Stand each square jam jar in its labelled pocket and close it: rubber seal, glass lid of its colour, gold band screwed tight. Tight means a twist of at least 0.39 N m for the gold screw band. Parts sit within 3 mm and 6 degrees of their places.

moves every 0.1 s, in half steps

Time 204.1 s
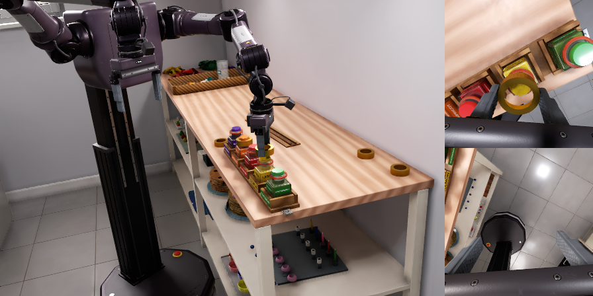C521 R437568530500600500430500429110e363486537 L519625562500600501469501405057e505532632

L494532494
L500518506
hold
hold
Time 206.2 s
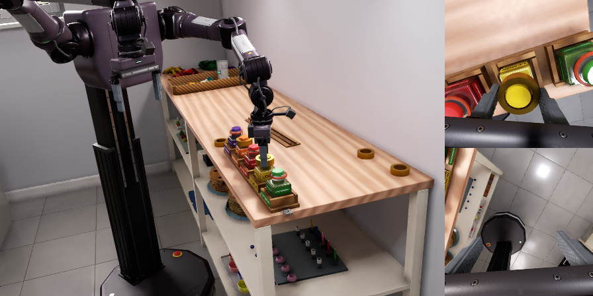C521 R437568530500600500430500429110e363486537 L519633562499600500485500401057e503539631

L499502504499584499500e494482489
L499500507501602499500
L499500507501604499500
L500500506500604500500
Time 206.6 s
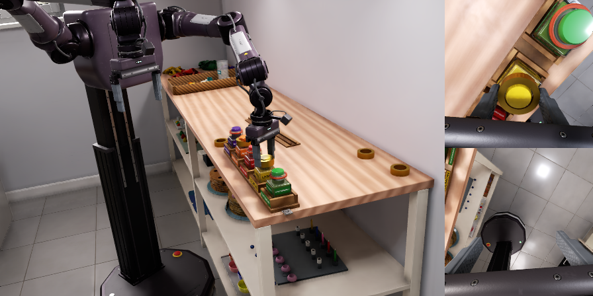C521 R437568530500600500430500429110e363486537 L519633562500600500424500435057e503534630

L500500506500604500500
L500500506500604500500e487478482
L500500506500604500500e489486486
L500500506499604499500e496500496
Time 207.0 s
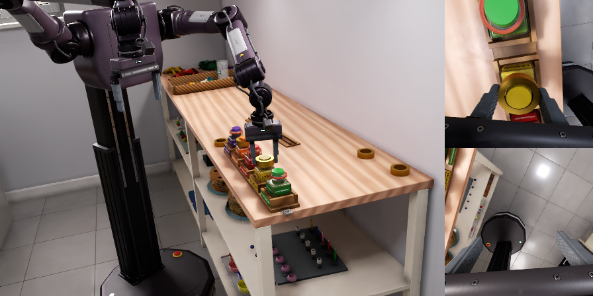C521 R437568530500600500430500429110e363486537 L519633562500600500400500509057e502530628

L500500506500604500500e494510494
L499500504500604500500e493510493
L499500504500604500500
L499500504500606500500e491504492
